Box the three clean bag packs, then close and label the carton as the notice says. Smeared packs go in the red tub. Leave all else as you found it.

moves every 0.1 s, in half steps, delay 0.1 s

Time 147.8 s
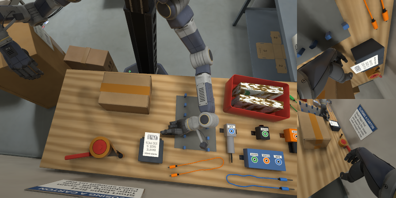C571 R369652340500600500555500417044t515517624i521576625m504576625r488577621l473579610e348652418 L507712277401514491486401499024t515480624i516426625m506456574r490460566l478461560e554675361

hold
hold
L500498503
R498500501 L498498501
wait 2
L498498501t500499500
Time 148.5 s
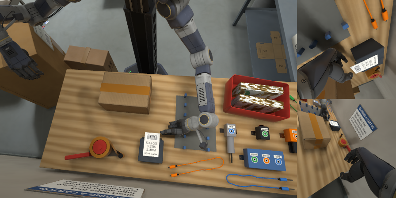C571 R369653340500600500555500417044t515517624i521576625m504576625r488577621l473579610e348652418 L506711277401514491486401499024t515480624i516426625m506456574r490460566l478461560e554675360

L485498496500498500500t500494500i500504500
L470498490
L457500489t500495500e493500487
L453500492t499496500i499504500e492500489
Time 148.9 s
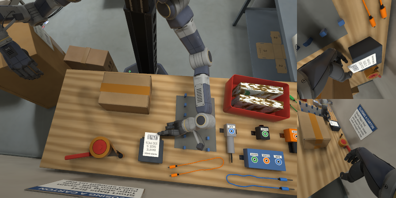C571 R369653340500600500555500417044t515517624i521576625m504576625r488577621l473579610e348652418 L500711275402514490486401499017t515475624i516429625m506456574r490460566l478461560e553675359

L462498498t499496500e493502493
L477498499t500496500i500504500e494500495
L488498501t500496500i500504500
Lt500496500i500504500
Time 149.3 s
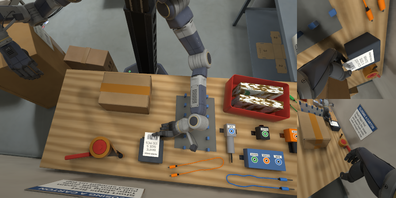C571 R369652340500600500555500417044t515517624i521576625m504576625r488577621l473579610e348652417 L496711274402515490485401498011t515470624i515433625m506456572r490460566l478461560e552675358

Lt500496500i500504500
L493498500498500501500t500496500i500505500
Lt500496500i500505500
Lt500496500i500505500
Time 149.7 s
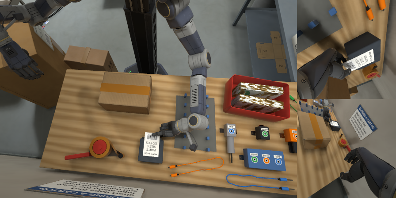C571 R369653340500600500555500417044t515517624i521576625m504576625r488577621l473579610e348652417 L495711274402514489486401498002t515465624i515439625m506456572r490460566l478461560e551675358

Lt500496500i501505500
Lt500495500i501505500
Lt500495500i501505500
Li499500500
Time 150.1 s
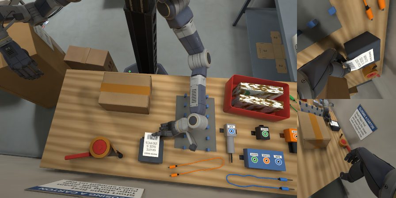C571 R369653340500600500555500417044t515517624i521576625m504576625r488577621l473579610e348652417 L495711274402514489486401499000t515460625i517446625m506456574r490460566l478461560e551675358

L497498502t500497498i500502499m500500499r500500499l501500499
Lt501497498i501503498m500500497r500500497l501500497
Lt501496498i501506498
L500496503m500500497r500500497l500500497
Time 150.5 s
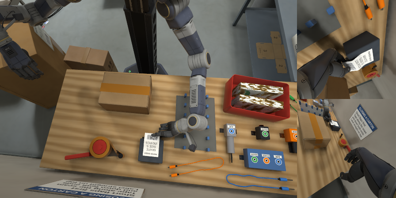C571 R369653340500600500555500417044t515517624i521576625m504576625r488577621l473579610e348652418 L494711274402514489486401499000t515459624i517446625m506456572r490460564l479461558e551675358

L501484504i500504499m500500497r500500497
L501468509m500500497l500499498
L501456514m500500497r500499498
L501448519t499496499
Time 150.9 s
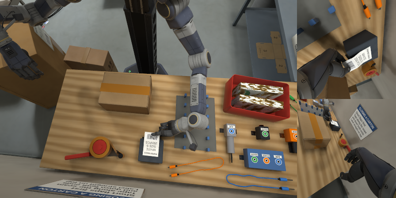C571 R369653340500600500555500417044t515517624i521576625m504576625r488577621l473579610e348652418 L494705275402514490486401499000t516459624i516447625m506456568r490460561l479460555e552675359

L504438522
L499430526503500500500e518490504
L484430536507502500500t500496499e517488500
L466434549513504498500
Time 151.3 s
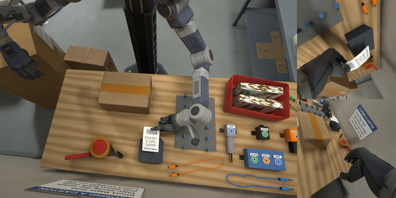C571 R369653340500600500555500417044t515517624i521576625m504576625r488577621l473579610e348652418 L494693280402515489486401497000t515459624i516447625m506456567r490459560l479460555e554675361

L450442561518506497500
L439452566519506499500
L433460568518506501500
L431464568517506503500e490502490
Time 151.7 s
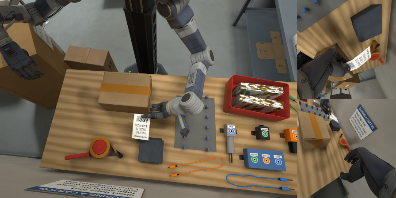C571 R369653340500600500555500417044t515517624i521576625m504576625r488577621l473579610e348652418 L482681293402518495483403485000t515459624i516447625m506456567r490459560l479460555e555674360

L429468566516508505500e489502488
L431470565513508508500e481508491
L428474567510506507500e476514498
L425476567509506509500e473514497
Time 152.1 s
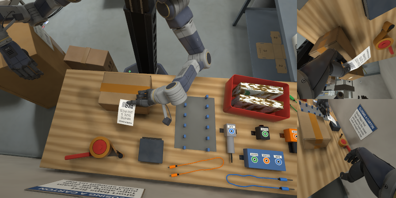C571 R369653340500600500555500417044t515517624i521576625m504576625r488577621l473579610e348652417 L467674308401514502486404475000t515459624i516447625m506456567r490459560l479460555e552675358

L425480564505506511500e471516501
L427482563504506512500e471516504
L437484556503506510500
L448488548500506510500
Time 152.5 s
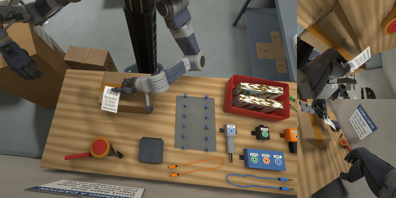C571 R369653340500600500555500417044t515517624i521576625m504576625r488577621l473579610e348652417 L448669323400506507492405471000t515459624i516447625m506456567r490459560l479460555e544679358

L466494532
L483496517
L495498506
hold
